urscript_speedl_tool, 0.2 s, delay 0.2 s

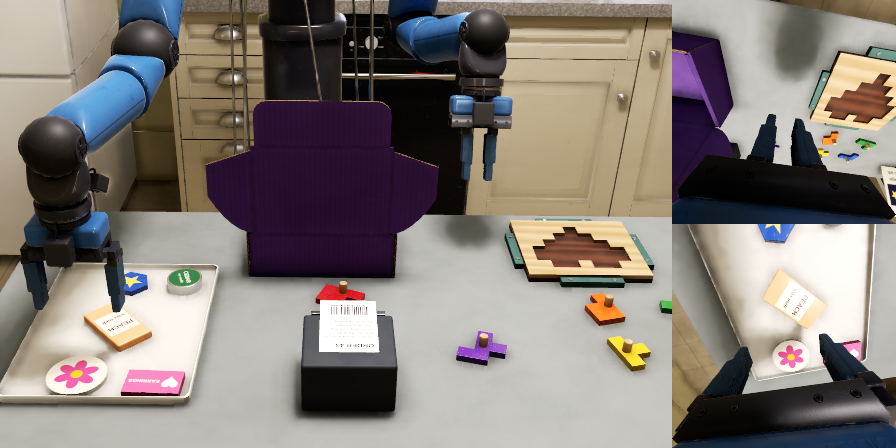R -338 645 929, 0 100 0, 100 0 -5, 94. L 236 596 1227, -1 94 -34, 100 0 -4, 24. Base. Camera 737, 1 49 87, 100 -1 0

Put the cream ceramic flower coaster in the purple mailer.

speedl(in_tool([0.000, 0.000, 0.000, 0.00, 0.00, 0.00]), a=5) # right
rq_move(0) # right
speedl(in_tool([0.000, 0.000, 0.000, 0.00, 0.00, 0.00]), a=5) # left
rq_move(190) # left
set_base([0.075, -0.059, 0.08])
